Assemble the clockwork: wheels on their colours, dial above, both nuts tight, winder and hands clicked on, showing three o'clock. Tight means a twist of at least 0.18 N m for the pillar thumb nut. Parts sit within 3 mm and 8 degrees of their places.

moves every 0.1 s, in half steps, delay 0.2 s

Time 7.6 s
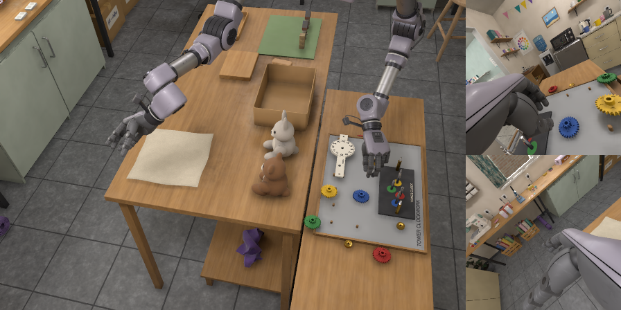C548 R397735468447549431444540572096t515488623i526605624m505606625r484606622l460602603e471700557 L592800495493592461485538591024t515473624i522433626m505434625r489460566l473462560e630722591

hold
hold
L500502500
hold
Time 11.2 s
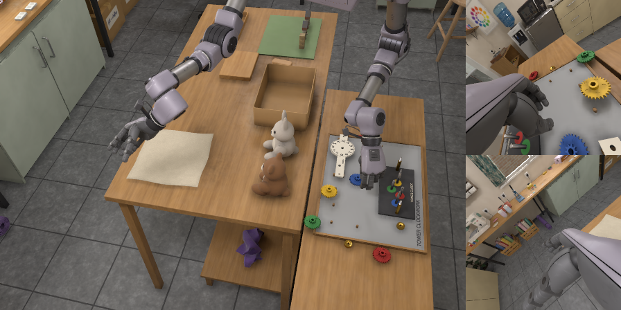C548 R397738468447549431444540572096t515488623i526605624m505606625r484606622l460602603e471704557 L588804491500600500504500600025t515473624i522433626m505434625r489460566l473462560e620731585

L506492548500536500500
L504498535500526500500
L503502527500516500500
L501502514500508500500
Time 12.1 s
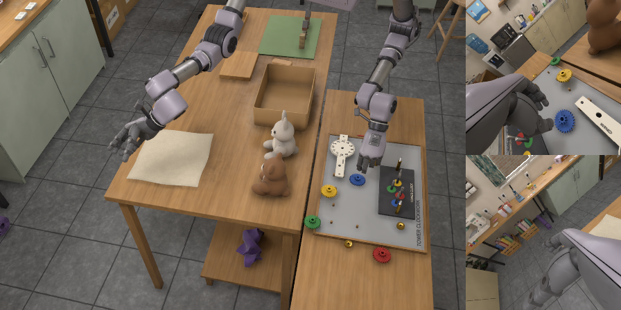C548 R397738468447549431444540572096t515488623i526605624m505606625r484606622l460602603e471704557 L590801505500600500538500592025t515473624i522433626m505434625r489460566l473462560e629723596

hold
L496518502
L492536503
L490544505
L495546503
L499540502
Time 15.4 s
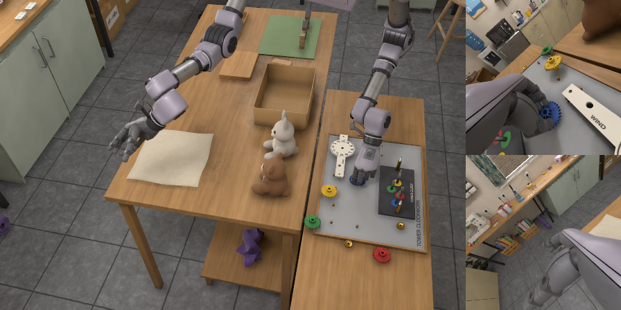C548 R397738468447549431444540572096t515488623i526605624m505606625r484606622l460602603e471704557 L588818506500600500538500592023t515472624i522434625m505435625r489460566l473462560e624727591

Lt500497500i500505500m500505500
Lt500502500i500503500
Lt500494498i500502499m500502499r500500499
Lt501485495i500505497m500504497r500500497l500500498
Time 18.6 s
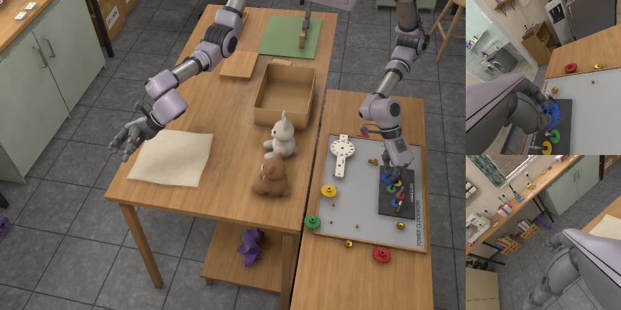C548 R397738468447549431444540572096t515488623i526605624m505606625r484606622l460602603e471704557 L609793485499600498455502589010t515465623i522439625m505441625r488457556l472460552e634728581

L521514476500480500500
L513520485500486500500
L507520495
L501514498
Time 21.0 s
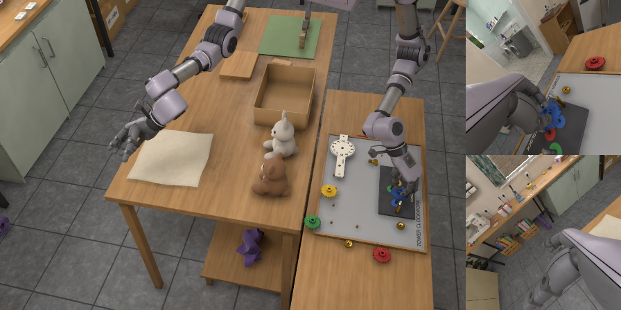C548 R397738468447549431444540572096t515488623i526605624m505606625r484606622l460602603e471704557 L616803478499600498436501577010t515465623i522439625m505441625r488457556l472460552e632731571

hold
L500520500
L500542500
L500550500
L500546500
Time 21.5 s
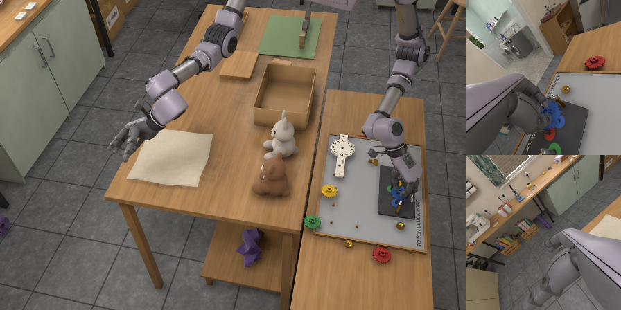C548 R397738468447549431444540572096t515488623i526605624m505606625r484606622l460602603e471704557 L616806478499600498436501577010t515465624i522439625m505441625r488457556l472460552e630732570

L500536500
L500524500
L500512500502500501500
hold
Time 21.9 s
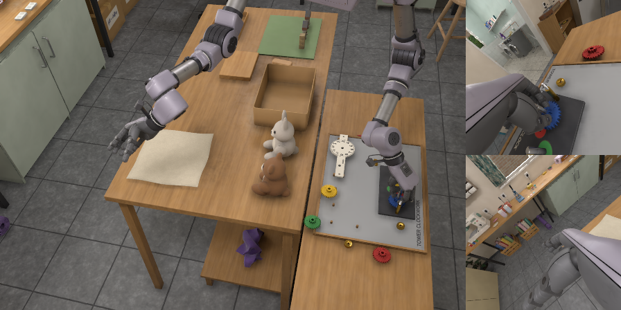C548 R397738468447549431444540572096t515488623i526605624m505606625r484606622l460602603e471704557 L616815478500600498436501577010t515465624i522439625m505441625r488457556l472460552e627733568

hold
Lt502488496i499508497m500505497
Lt501496499i500503499m500502499
Lt500501500i500499500m500499500
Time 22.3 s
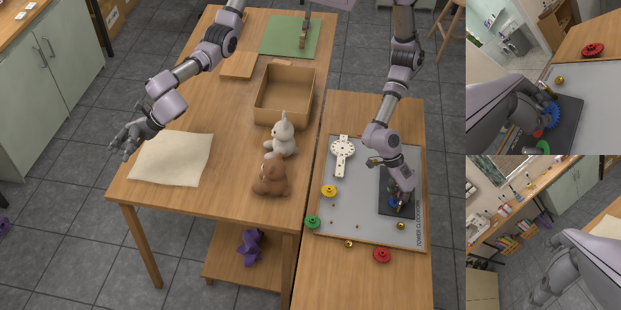C548 R397738468447549431444540572096t515488623i526605624m505606625r484606622l460602603e471704557 L616816478499600498436501577010t515465624i522439625m505441625r488457556l472460552e627733568

hold
Li500499500m500499500
Lt500501500i500499500m500499500
Lt500502500i500498500m500497500
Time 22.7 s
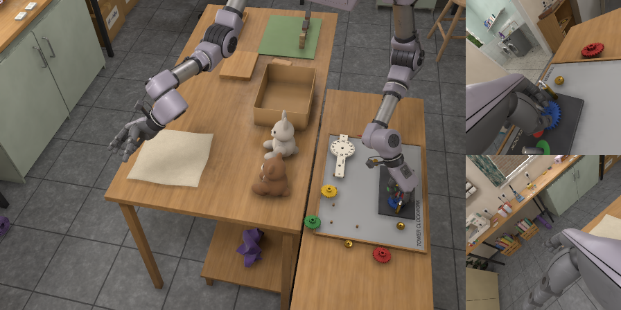C548 R397738468447549431444540572096t515488623i526605624m505606625r484606622l460602603e471704557 L616816478499600498436501577013t515467624i522437625m505440625r488457556l472460552e627733568

Li500498500
Lt500502500i500498500
Li500499500
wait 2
L500480500
L500458500
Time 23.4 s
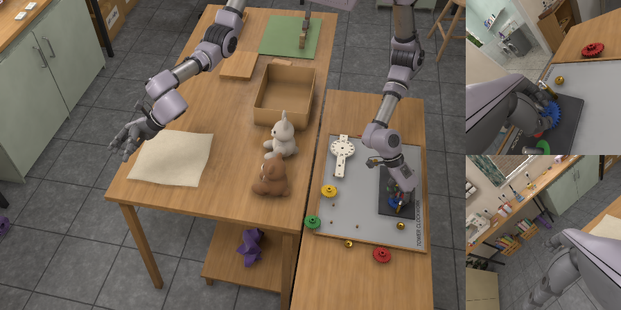C548 R397738468447549431444540572096t515488623i526605624m505606625r484606622l460602603e471704557 L616816478499600498436501577018t515469624i522435625m505437625r488457556l472460552e627733568

L500438500i500501500m500499500r500502504l500501503
L498428496496502499500t500501500r500503506l500502505
L487438473480510499500m500499500r500503507l500502505
L474458451464520498500i500499500r500501506l500501504
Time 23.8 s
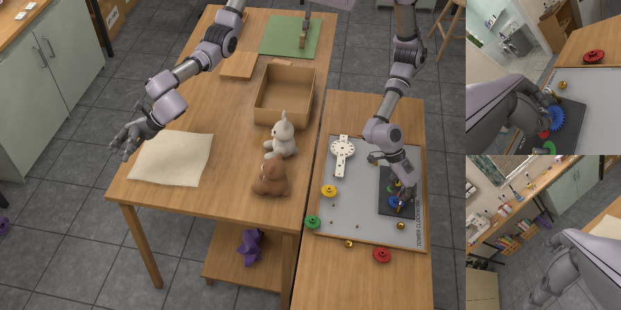C548 R397738468447549431444540572096t515488623i526605624m505606625r484606622l460602603e471704557 L616808478499600498436501577019t515470624i522435625m505437625r488458557l472461552e630732570

L465478440454526498500i500499500l500500503
L464496437451528495500
L461506432453530491500r500500501
L458512429458532490500
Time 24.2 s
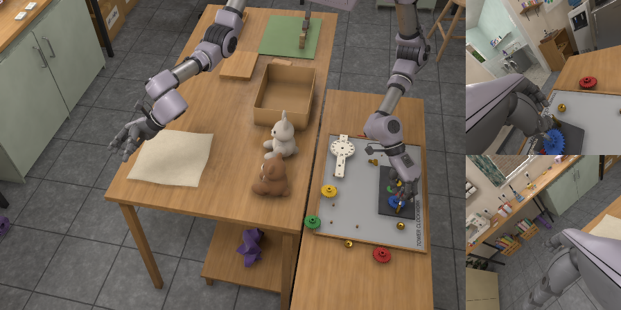C548 R397738468447549431444540572096t515488623i526605624m505606625r484606622l460602603e471704557 L612798469500597476446520582020t515470624i522435625m505436625r489460565l473462558e632731571

L458518424474534488500
L462520425488532487500t500501500
L465518430495526488500
L475516444499518492500
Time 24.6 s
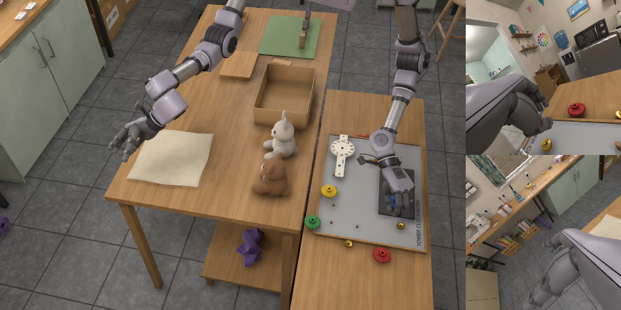C548 R397738468447549431444540572096t515488623i526605624m505606625r484606622l460602603e471704557 L602800450499586449471548583020t515470624i522435625m505436625r489460566l473462559e629734556

L483514462501512493500
L490512475501508496500
L495508490
hold
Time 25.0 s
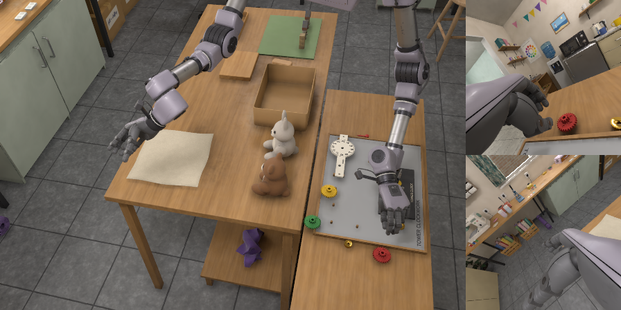C548 R397738468447549431444540572096t515488623i526605624m505606625r484606622l460602603e471704557 L598803440498586448484551585021t515471624i522435625m505436625r489460566l473462559e626734548

hold
L500500500
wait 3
L497506485513500498500t500502500i500498500m500498500
L495510469527500497500
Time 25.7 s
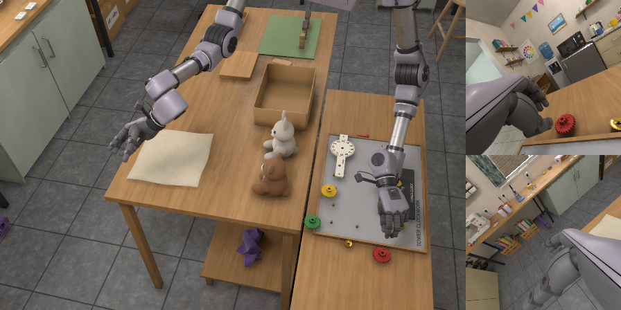C548 R397738468447549431444540572096t515488623i526605624m505606625r484606622l460602603e471704557 L597804438498586449486551585021t515471624i522435625m505436625r489460566l473462559e625734546

L492512464534500498500m500498500
L493516468537500497500
L492522472537500497500
L491526474539500497500
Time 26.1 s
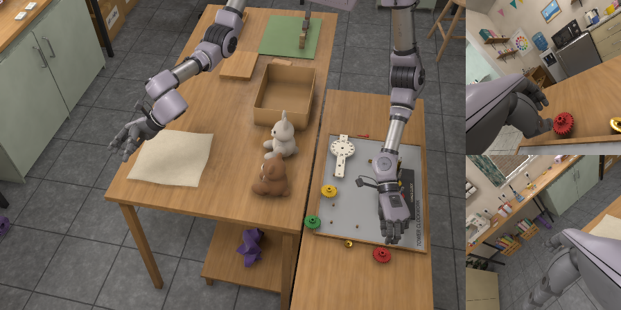C548 R397738468447549431444540572096t515488623i526605624m505606625r484606622l460602603e471704557 L596806434499593463486537592025t515473624i522433625m505434625r489460566l473462559e620735542

L493530475539500497500
L493530483531500498500
L497528492521500497500
L500526500510500498500
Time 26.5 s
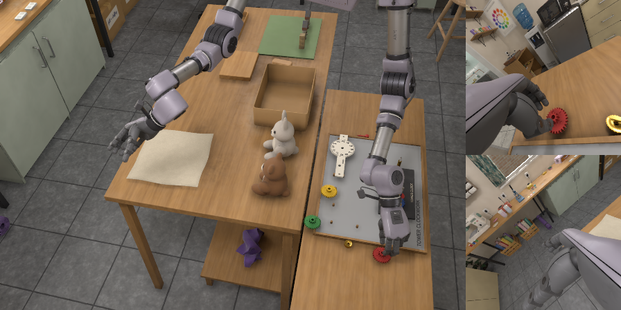C548 R397738468447549431444540572096t515488623i526605624m505606625r484606622l460602603e471704557 L595812429499599490486510599025t515473624i522433625m505433625r489460566l473462559e610734530

L502520501
L502516501
L498508499
hold
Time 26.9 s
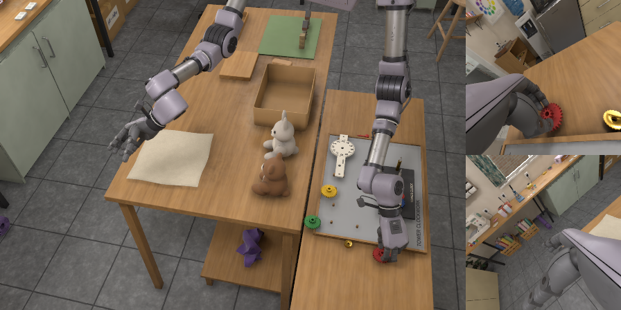C548 R397738468447549431444540572096t515488623i526605624m505606625r484606622l460602603e471704557 L595818429500600500487500599025t515473624i522433625m505433625r489460566l473462559e605732523

L500500500
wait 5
Lt500498500i500503500m500503500
Lt500495500i499506500m500504500
L500502500t500492500i500505500m500504500
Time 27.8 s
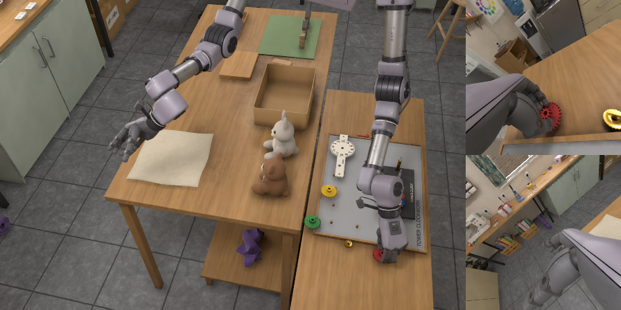C548 R397738468447549431444540572096t515488623i526605624m505606625r484606622l460602603e471704557 L595818428500600500487501599025t515473624i522433625m505433625r489460566l473462559e605732523

Lt500497501i500505500m500505500
Lt500502500i500505500m500504500
Li500501500m500504500
Lt501493498i500502499m500501499
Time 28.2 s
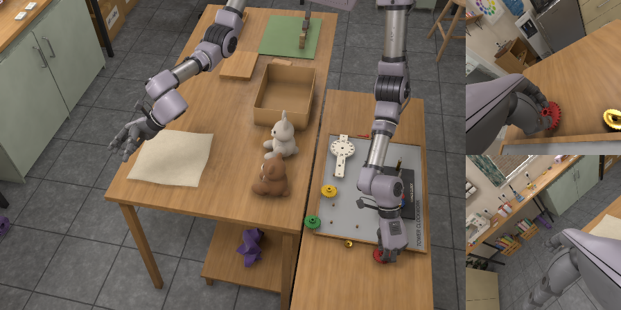C548 R397738468447549431444540572096t515488623i526605624m505606625r484606622l460602603e471704557 L595818428500600499487501599014t515468624i522438625m505438625r489460566l473462559e604732523

Lt501484496i500505498m500504498r500500497l500500498
Lt502479493i499509496m500506496
Lt502483494i499510496m500507496r500500497l500500497
Li499511496m500508496r500500497
